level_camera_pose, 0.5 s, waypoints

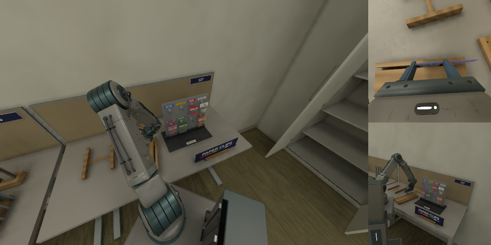R -302 689 508, -55 83 -11, -20 0 98, 69. Base. Head -69 43. Camera 787, 0 68 73, 100 0 0
R425672377445583489480500598069 B500500500 E500500

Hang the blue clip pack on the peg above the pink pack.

R424673377444582489481500598069 E501500
